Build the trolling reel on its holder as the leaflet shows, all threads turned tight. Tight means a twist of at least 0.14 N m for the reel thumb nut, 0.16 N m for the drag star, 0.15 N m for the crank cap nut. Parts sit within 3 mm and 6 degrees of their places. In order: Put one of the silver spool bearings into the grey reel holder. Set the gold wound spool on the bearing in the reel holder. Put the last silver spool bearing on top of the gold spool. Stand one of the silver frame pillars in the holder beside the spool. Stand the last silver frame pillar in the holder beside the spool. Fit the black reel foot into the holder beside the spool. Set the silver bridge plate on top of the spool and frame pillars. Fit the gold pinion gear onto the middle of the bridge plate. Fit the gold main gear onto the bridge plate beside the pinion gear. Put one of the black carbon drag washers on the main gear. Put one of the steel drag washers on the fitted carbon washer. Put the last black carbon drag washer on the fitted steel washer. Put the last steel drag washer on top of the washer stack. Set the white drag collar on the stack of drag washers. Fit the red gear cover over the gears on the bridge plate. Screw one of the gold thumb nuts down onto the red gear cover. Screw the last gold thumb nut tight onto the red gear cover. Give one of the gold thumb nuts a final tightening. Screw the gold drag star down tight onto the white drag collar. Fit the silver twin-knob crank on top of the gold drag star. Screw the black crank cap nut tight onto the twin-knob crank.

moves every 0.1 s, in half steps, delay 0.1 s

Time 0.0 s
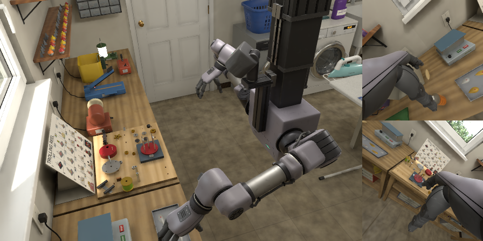C536 R522699582500600500404500472096t515488623i526605624m505606625r484606622l460602603e549695657 L484699380500600500596500528096t515512623i526395624m505394625r484394622l460398603e585645407

hold
B501498506
B505494520
B509490537
B513486551
B515483559
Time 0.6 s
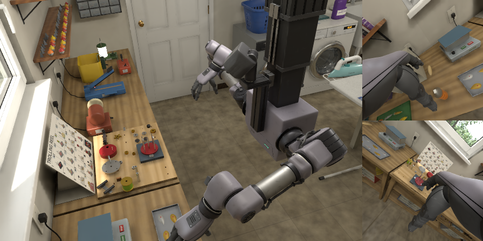C536 R514699578500600500406500465096t515488623i526605624m505606625r484606622l460602603e538695655 L492699374500600500594500535096t515512623i526395624m505394625r484394622l460398603e589645408

B515483560
B513485553
B509489540
B505494522
hold
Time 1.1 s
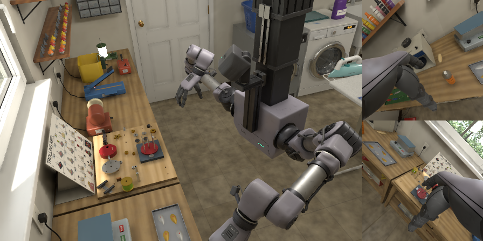C536 R496699567500600500415500447096t515488623i526605624m505606625r484606622l460602603e504695646 L513699362500600500585500553096t515512623i526395624m505394625r484394622l460398603e603645414

hold
hold
hold
hold
hold
R500494500e500494500 L500494500
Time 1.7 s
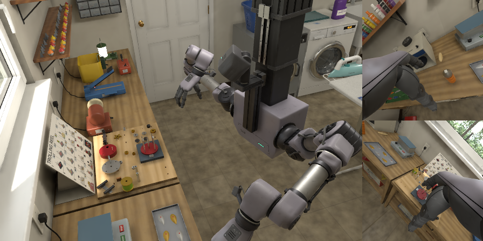C536 R496699567500600500415500447096t515488623i526605624m505606625r484606622l460602603e502695646 L514699362500600500585500553096t515512623i526395624m505394625r484394622l460398603e603645415

R500486500e500486500 L500486500e500486500
R500476500e500476500 L500476500e500476500
R500466500e498466500 L500468500e500466500
R500458500e509454505 L500458500e500460500
R500452498e536434518 L500452500e500456502
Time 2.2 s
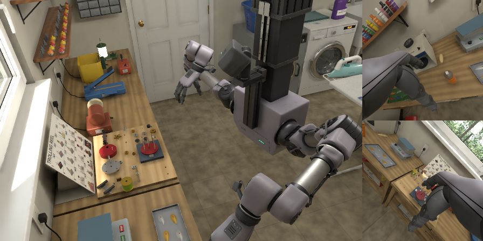C536 R496693567500600500415500447096t515488623i526605624m505606625r484606622l460602603e502690646 L514693362500600500585500553096t515512623i526395624m505394625r484394622l460398603e603640415

R500450500e543430519 L500448500e498456502
R500456500e519448508 L500456500e498460502
R500458498e502460502 L500460500e500460500
R500460500e498460500 L500460500e500460500
R500462500e496464498 L500462500e500462500
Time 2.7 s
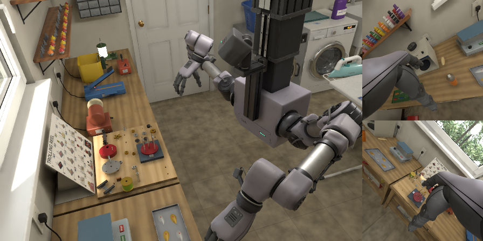C536 R496680567500600500415500447096t515488623i526605624m505606625r484606622l460602603e509674649 L514680362500600500585500553096t515512623i526395624m505394625r484394622l460398603e603628415

R500460500e502458500 L500460500e500460500
R500460500e498460500 L500460500e500460500
R500462500e494464497 L500462500e500460500
R500460500e500460500 L500462500e500460500
R500460500e500460500 L500462500e500460500
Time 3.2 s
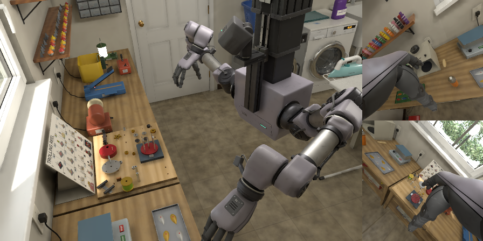C536 R496670567500600500415500447096t515488623i526605624m505606625r484606622l460602603e508664649 L514669362500600500585500553096t515512623i526395624m505394625r484394622l460398603e603617415

R500460500e500460500 L500460500e500460500
R500458500e504456502 L500458500e500458500
R500462500e496464498 L500462500e500460500
R500464500e492466497 L500462500e500462500
R500462498e496462498 L500462498e500460500
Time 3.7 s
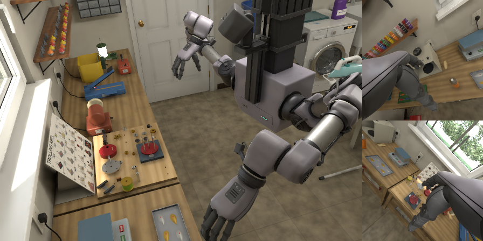C536 R496659567500600500415500447096t515488623i526605624m505606625r484606622l460602603e508653649 L514659362500600500585500553096t515512623i526395624m505394625r484394622l460398603e603606415

R500462500e498460500 L500462500e500460500
R500460500e500462500 L500462500e500460500
R500458500e504456502 L500458500e500458500
R500460500e500460500 L500460500e500460500
R500464500e487468495 L500462500e500460500
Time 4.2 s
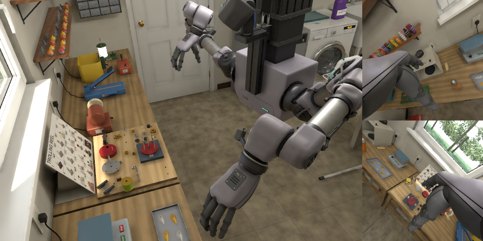C536 R496648567500600500415500447096t515488623i526605624m505606625r484606622l460602603e508642649 L514648361500600500585500553096t515512623i526395624m505394625r484394622l460398603e603595415

R500470500e462486482 L500470500e502462498
R500478500e455496479 L500480500e502470498
Re476498489 L500490500
hold
R500500502
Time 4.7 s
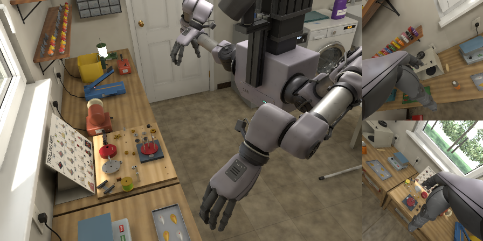C536 R496642566500600500415500447096t515488623i526605624m505606625r484606622l460602603e501638645 L514642361500600500585500553096t515512623i526395624m505394625r484394622l460398603e603587415

L500498500
hold
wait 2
R500498498498502498500
R497498494495504495500
R493496491491508493500
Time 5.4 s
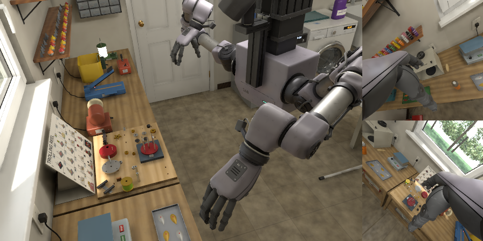C536 R496642566501600499415500448096t515488623i526605624m505606625r484606622l460602603e502637646 L514642362500600500585500553096t515512623i526395624m505394625r484394622l460398603e604587415

R491494489487512492500
R488494485484514488500
R486492482482518484500
R481492480479522480500
R477490477477524479500
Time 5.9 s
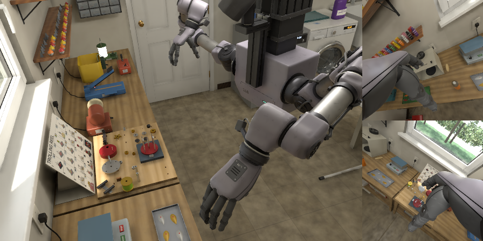C536 R493640562512598484408505460096t515488623i526605624m505606625r484606622l460602603e500639645 L514642362500600500585500553096t515512623i526395624m505394625r484394622l460398603e604587415

R473490473475528475500
R469490474472532471500
R462488470470536469500
R456490469470540465500
R450492472469544461500
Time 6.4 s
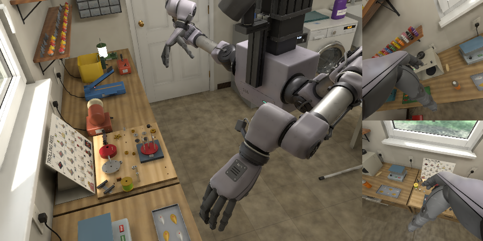C536 R485637553528585454404523485096t515488623i526605624m505606625r484606622l460602603e497640643 L514642361500600500585500553096t515512623i526395624m505394625r484394622l460398603e604587415

R442494471467548458500
R434498474466552454500
R429504476468556452500
R421510479467560448500e484524488
R416518486469562445500
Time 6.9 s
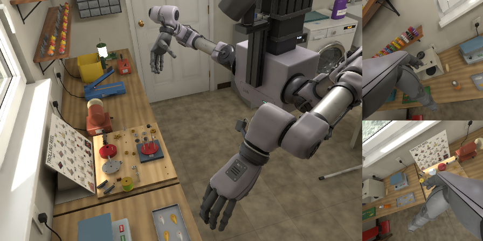C536 R467636545527552419423562515096t515488623i526605624m505606625r484606622l460602603e494643641 L514642362500600500585500553096t515512623i526395624m505394625r484394622l460398603e604587415

R406528489469566441500
R405540499470570439500
R400552506472574435500
R401564514472574435500
R404578520472576433500
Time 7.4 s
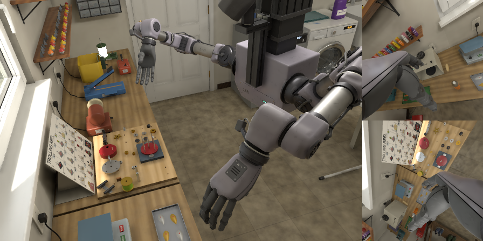C536 R440645543487520403485597522096t515488623i526605624m505606625r484606622l460602603e490652638 L514642362500600500585500553096t515512623i526395624m505394625r484394622l460398603e604587415

R406590523469580429500
R416596508457578427500
R436586471435568425500
R464544434416548440500
R480504420404536453500
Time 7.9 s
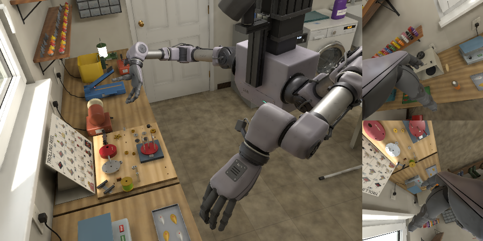C536 R416667543436507423550579465096t515488623i526605624m505606625r484606622l460602603e491666636 L514642362500600500585500553096t515512623i526395624m505394625r484394622l460398603e604587415

R484478435403532461500
R477478460404534457500
R470494484405538451500
R464516504411540444500
R462544521418540437500
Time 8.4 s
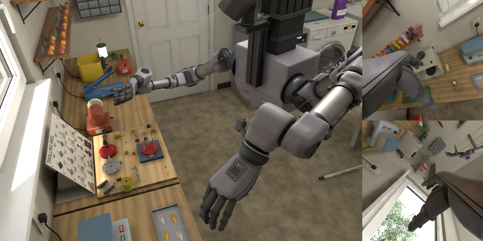C536 R408665533411486457544495410096t515488623i526605624m505606625r484606622l460602603e497696623 L514642361500600500585500553096t515512623i526395624m505394625r484394622l460398603e604587415

R465570528423542433500
R474594531429544430500
R483606526437542429500
R496610517443540432500
R505608507452538433500
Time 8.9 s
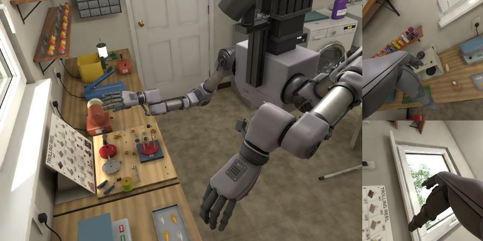C536 R400690541406532491483429432096t515488623i526605624m505606625r484606622l460602603e511718606 L514642362500600500585500553096t515512623i526395624m505394625r484394622l460398603e604587415

R510600501460536438500
R507588495467536442500
R501572494471538447500
R495558495476540453500
R493546495481542456500
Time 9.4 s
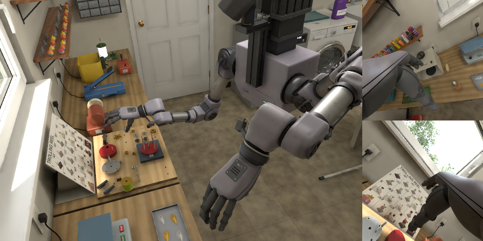C536 R403717542435576500427437474096t515488623i526605624m505606625r484606622l460602603e518728584 L514642362500600500585500553096t515512623i526395624m505394625r484394622l460398603e604587415

R495534495483540460500
R499524492484540464500
R505518487486540467500
R510512483486536471500
R514508482489534473500
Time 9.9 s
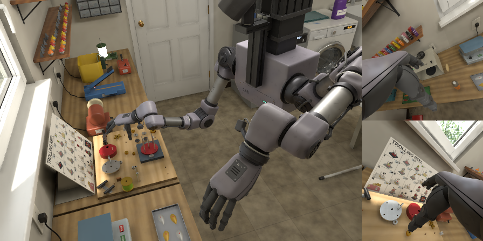C536 R404727539466594504407466515096t515488623i526605624m505606625r484606622l460602603e511725565 L514642362500600500585500553096t515512623i526395624m505394625r484394622l460398603e604587415

R518504482491530475500
R520498479491528477500
R520496479493526479500
R520494479496524482500
R518494482496520484500
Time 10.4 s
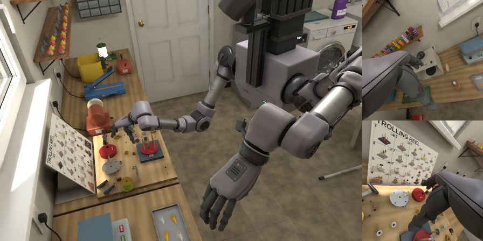C536 R410727534488599502410489542096t515488623i526605624m505606625r484606622l460602603e505720551 L514642362500600500585500553096t515512623i526395624m505394625r484394622l460398603e604587415

R516494484496516486500
R513492488499512490500
R513494488499510492500
R511496491499508494500
R505496495500506496500
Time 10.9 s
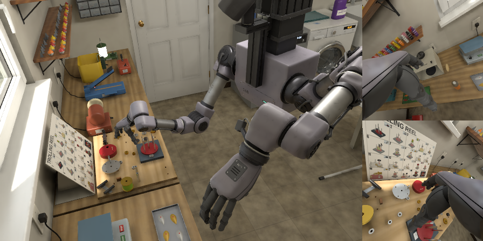C536 R414725530499600500416499554096t515488623i526605624m505606625r484606622l460602603e503716544 L514642362500600500585500553096t515512623i526395624m505394625r484394622l460398603e604587415

hold
R500500500
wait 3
Rm500498500
Rm500481499r501489501l501498501
Rm500456485r504458494l505476507
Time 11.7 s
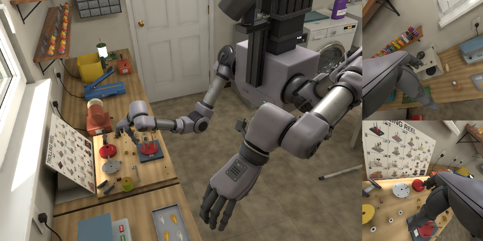C536 R415725530500600500417500556096t515488623i526605624m505606625r484606622l460602603e502715543 L514642362500600500585500553096t515512623i526395624m505394625r484394622l460398603e604587415

Ri500499500m500446462r505438467l511447495
Rm500461457r503452448l512441467
Rm500484471r501480459l507464454
Rr500497479l501492467
Rm500499494r500500492l499502486
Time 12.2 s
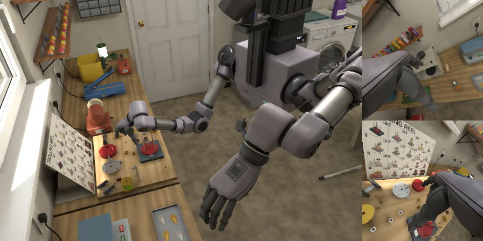C536 R415725530500600500417500556071t515488623i526604625m505544581r489540574l474536575e502715543 L514642362500600500585500553096t515512623i526395624m505394625r484394622l460398603e604587415

Ri500499501m500500495l500501494
R500510500500498500500t500503501i499492501
R500526500t500507501i499489501
R500548502500496500500t500510501i499488500
R500566502500492500500t500510500i499490495
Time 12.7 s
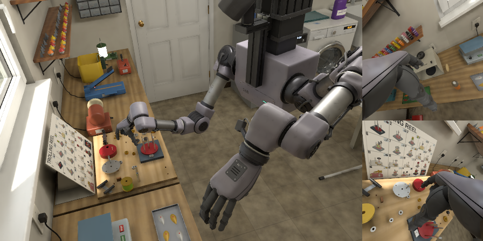C536 R415728530500600500416500555064t515491624i525596626m505544574r489540567l473537560e503716543 L514642362500600500585500553096t515512623i526395624m505394625r484394622l460398603e604587415

R500584504500490502500t500510498i499490491
R500596504500490502500t500510493i500491487
R502604504500490502500t500510489i499491489
R500602504498492502500t500510487i499491494
R500594504498492502500t500510491i500496498
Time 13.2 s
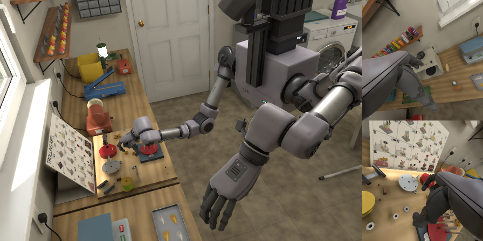C536 R415751530499600501412499547037t515509618i524578612m505544574r489540567l473537560e511722549 L514642362500600500585500553096t515512623i526395624m505394625r484394622l460398603e604587415

R500582504500492502500t500510495i500497499
R502564502t500503498i500496499
R500546500500498502500t500503500i500496500
R500524500t500500499i500499500
R500508500t501510498i500492497m500500498r500500498l500500499
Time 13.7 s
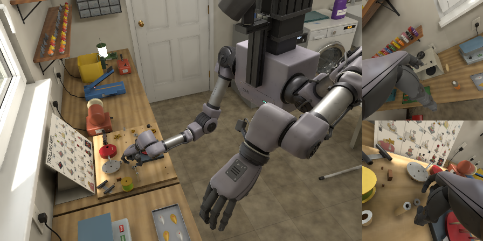C536 R415771531498600501410498543022t515520608i523570609m505544574r489540567l473537560e514724552 L514642362500600500585500553096t515512623i526395624m505394625r484394622l460398603e604587415

Rt500501500i500499500m500500501r500500499l500501500
Rt500501500i500498500m500500501l500501500
R500500500t499498501i500503502r500500501l500500501
Ri500502501
hold
hold
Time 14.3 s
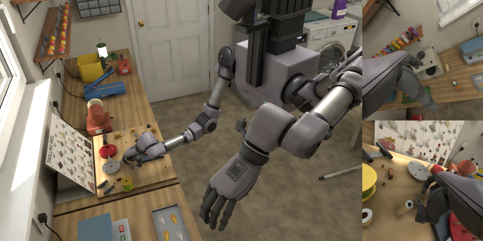C536 R415772531498600501410498543017t515524608i523569610m505544574r489540566l473538560e514725553 L514642362500600500585500553096t515512623i526395624m505394625r484394622l460398603e604587415

R500510500
R500522500
R500524500
R500520500
hold
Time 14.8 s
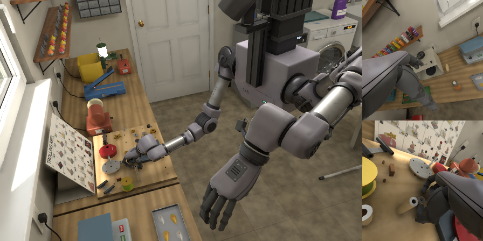C536 R415776531498600501410498543018t515524608i523569610m505544574r489540566l473538560e514725553 L514642362500600500585500553096t515512623i526395624m505394625r484394622l460398603e604587415

R500504500
hold
Rt501499501
Rt501501501i500498500
Rt501505501i500495500
hold
Ri499495500
Rt500502500i500495500
